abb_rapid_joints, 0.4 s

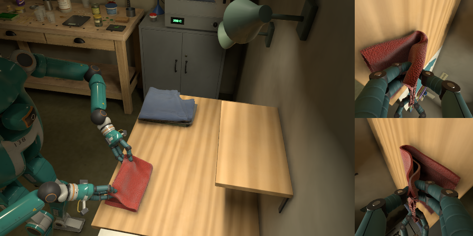R joints 28 37 -33 111 28 -46 -143, 524 -91 870, 70 49 -51, -59 -1 -81, 1, tips 0 -9 143, 12 9 145, -12 10 145. L joints 49 52 -62 111 14 -40 -104, 532 78 870, 71 -47 -53, 59 -1 80, 3, tips 0 11 145, 12 -11 147, -12 -9 146. Torso joints 486. Base. Camera 865 -614 1783, -13 74 -66, 98 20 3
T_ROB_R: MoveAbsJ [27.6,37.4,-32.6,111.4,28.4,-46.2,-143.2], vmax, fine, tool0;
T_ROB_R: g_MoveTo 1.5;
T_ROB_R: Set_thumb [0.0,-9.3,143.4];
T_ROB_R: Set_index [11.5,8.5,145.2];
T_ROB_R: Set_middle [-11.5,10.1,145.4];
T_ROB_L: MoveAbsJ [49.2,51.7,-62.5,111.2,14.3,-40.0,-104.2], vmax, fine, tool0;
T_ROB_L: g_MoveTo 3.5;
T_ROB_L: Set_thumb [0.0,10.6,144.8];
T_ROB_L: Set_index [11.5,-11.1,146.9];
T_ROB_L: Set_middle [-11.5,-8.8,146.5];
Set_torso [485.8];
Set_base [0.0,0.0,0.0];

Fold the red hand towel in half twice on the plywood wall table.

T_ROB_R: MoveAbsJ [26.5,37.3,-33.8,110.6,28.7,-45.8,-142.8], vmax, fine, tool0;
T_ROB_R: g_MoveTo 0.0;
T_ROB_R: Set_thumb [0.0,14.8,128.8];
T_ROB_R: Set_index [11.5,-10.5,135.3];
T_ROB_R: Set_middle [-11.5,-9.0,135.8];
T_ROB_L: MoveAbsJ [48.6,51.5,-63.7,110.3,15.4,-39.4,-104.2], vmax, fine, tool0;
T_ROB_L: g_MoveTo 0.0;
T_ROB_L: Set_thumb [0.0,-2.4,138.8];
T_ROB_L: Set_index [11.5,0.9,141.9];
T_ROB_L: Set_middle [-11.5,1.2,141.5];
